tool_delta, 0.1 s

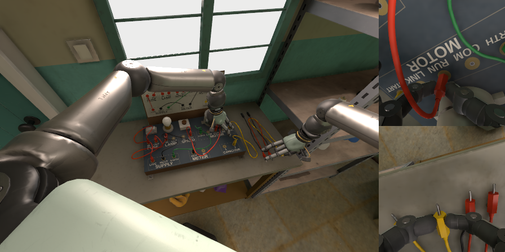R 453 656 363, -13 99 0, -99 -13 -5, 8, tips 0 -15 128, 23 91 139, 0 11 131, -23 90 138. L 142 613 505, 15 98 15, -91 8 40, 5, tips 0 11 143, 23 -78 145, 0 -11 146, -23 -83 144. Base. Head 22 50. Camera 683, 0 77 64, 100 0 0

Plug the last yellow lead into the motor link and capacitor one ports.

R499500501500500500492t500501499i500504496m500497499r500501500 L506503514499502500495t500475486i500500500m500541473r500495496 B500500500
